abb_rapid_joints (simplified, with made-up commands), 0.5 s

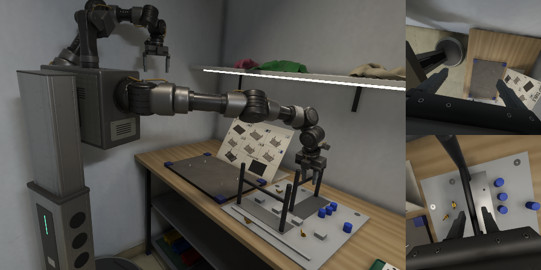R joints 93 62 -126 31 -56 29 -87, 498 -795 126, 24 -9 -97, -36 -93 0, 37. L joints 152 -4 -118 81 -72 66 53, 450 20 527, 0 0 -100, 90 -43 0, 110. Torso joints 761. Base. Camera -543 -849 573, 83 47 -29, 51 -86 6
T_ROB_R: MoveAbsJ [93.1,61.5,-126.0,31.0,-55.9,29.3,-87.2], v10, fine, tool0;
T_ROB_R: g_MoveTo 36.5;
T_ROB_L: MoveAbsJ [151.6,-3.7,-118.1,80.7,-71.9,65.6,53.2], v10, fine, tool0;
T_ROB_L: g_MoveTo 110.0;
Set_torso [760.9];
Set_base [0.0,0.0,0.0];

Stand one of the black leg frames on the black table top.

T_ROB_R: MoveAbsJ [92.8,61.5,-125.7,31.2,-55.7,29.1,-87.0], v10, fine, tool0;
T_ROB_R: g_MoveTo 0.3;
